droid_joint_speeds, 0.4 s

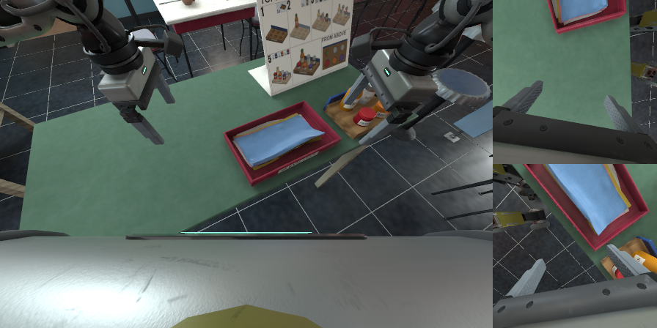R joints 73 65 -64 121 -88 99 -35, 368 -250 184, 1 7 -100, 100 1 1, 110. L joints 91 55 -84 122 -85 91 -22, 368 185 187, 1 -7 -100, -100 -1 -1, 110. Torso joints 407. Base. Head 0 62. Camera 104 0 461, 47 0 -88, 0 -100 0

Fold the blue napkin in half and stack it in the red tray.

[0.01, 0.01, 0.01, 0.01, 0.02, 0.01, 0.03, 0.00, -0.01, 0.04, 0.01, -0.02, 0.02, 0.00, -0.08, 0.00, 0.000, 0.000, 0.000, 0.000, 0.00, 0.00]
